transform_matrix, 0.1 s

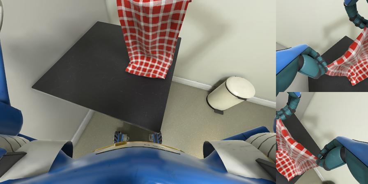R 498 -128 1100, 0 0 -100, 100 -5 0, 0, tips 16 41 123, 21 56 125, 4 56 124. L 527 51 1100, 0 0 -100, -97 25 -1, 0, tips 16 -42 122, 21 -56 124, 5 -55 124. Base. Head 0 60. Camera 120 0 1210, 49 0 -87, 0 -100 0
right matrix: 0.050 0.999 0.001 0.498 0.999 -0.050 -0.003 -0.128 -0.002 0.001 -1.000 1.100; gripper: 0.000; thumb: 0.016 0.041 0.123; index: 0.021 0.056 0.125; middle: 0.004 0.056 0.124
left matrix: -0.251 -0.968 0.005 0.527 -0.968 0.251 -0.001 0.051 0.000 -0.005 -1.000 1.100; gripper: 0.000; thumb: 0.016 -0.042 0.122; index: 0.021 -0.056 0.124; middle: 0.005 -0.055 0.124
base: 0.000 0.000 0.000
head: 0.000 1.050

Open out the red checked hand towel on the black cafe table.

right matrix: 0.024 1.000 0.000 0.461 1.000 -0.024 -0.002 -0.121 -0.002 0.000 -1.000 1.144; thumb: 0.016 0.047 0.121; index: 0.021 0.051 0.123; middle: 0.004 0.054 0.123
left matrix: -0.226 -0.974 -0.005 0.485 -0.974 0.226 -0.001 0.058 0.002 0.004 -1.000 1.144; thumb: 0.016 -0.046 0.121; index: 0.021 -0.052 0.123
